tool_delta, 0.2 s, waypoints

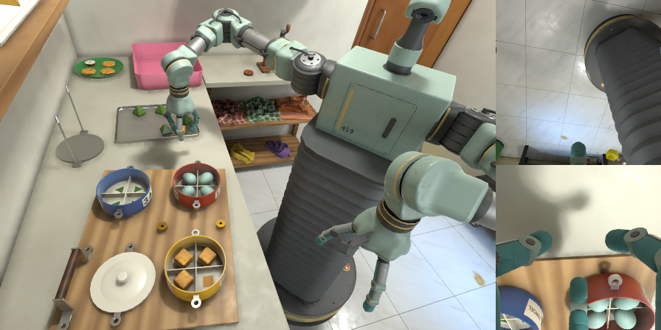R -170 610 788, 0 100 0, 90 0 -44, 53, tips 0 -34 146, 31 18 146, -29 17 147. L 275 494 262, 0 100 0, -83 0 55, 142, tips 0 82 147, 71 -41 147, -71 -41 147. Base. Camera 732, 7 69 72, 99 -10 0

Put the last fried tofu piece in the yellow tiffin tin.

R547452506501500506499i499500500m500500500 L500499500500500500500 B500500500
